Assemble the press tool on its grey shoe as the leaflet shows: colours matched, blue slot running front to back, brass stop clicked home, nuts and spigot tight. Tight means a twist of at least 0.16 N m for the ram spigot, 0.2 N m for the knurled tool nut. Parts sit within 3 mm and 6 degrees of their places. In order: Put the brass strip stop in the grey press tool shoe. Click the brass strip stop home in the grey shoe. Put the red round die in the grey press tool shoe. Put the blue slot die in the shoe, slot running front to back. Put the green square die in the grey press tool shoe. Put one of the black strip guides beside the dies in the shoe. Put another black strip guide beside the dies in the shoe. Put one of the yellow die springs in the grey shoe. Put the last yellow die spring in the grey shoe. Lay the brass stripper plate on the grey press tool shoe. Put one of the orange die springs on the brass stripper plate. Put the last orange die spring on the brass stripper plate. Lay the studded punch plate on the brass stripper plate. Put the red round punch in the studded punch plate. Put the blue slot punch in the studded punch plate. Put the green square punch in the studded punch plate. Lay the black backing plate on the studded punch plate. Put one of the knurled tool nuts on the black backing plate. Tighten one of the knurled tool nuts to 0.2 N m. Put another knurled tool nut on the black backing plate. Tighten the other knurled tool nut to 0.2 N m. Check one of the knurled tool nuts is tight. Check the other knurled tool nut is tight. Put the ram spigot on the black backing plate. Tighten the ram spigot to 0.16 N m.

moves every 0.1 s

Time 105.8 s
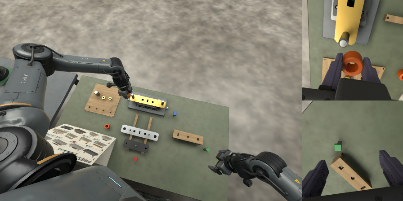C569 R587684237500600500430500428094e617574183 L459696341500600500476500403036e397586325

L526498515e525502509
L513500508
L504500503
hold
hold
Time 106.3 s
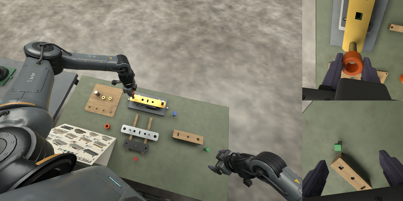C569 R587685237500600500430500428094e617574183 L464696344500600500476500403036e404587327

hold
hold
L500507500
L500513500
L500515499
L500515500
